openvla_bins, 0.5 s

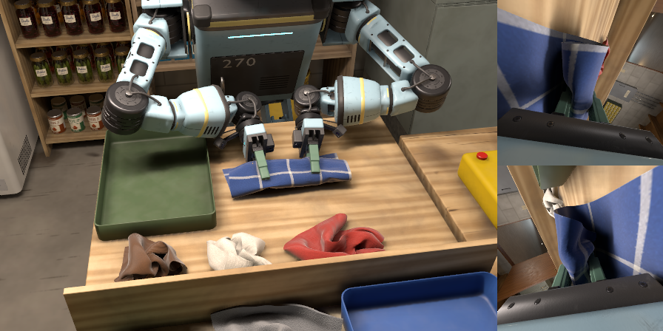R 37 31 1243, 22 84 -49, -4 51 86, 27. L 157 17 1257, 3 87 -49, 5 -50 -87, 27. Base. Camera 832, -1 -78 -62

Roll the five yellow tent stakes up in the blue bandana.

128 128 128 128 129 129 52 128 122 128 128 129 128 97 128 128 128
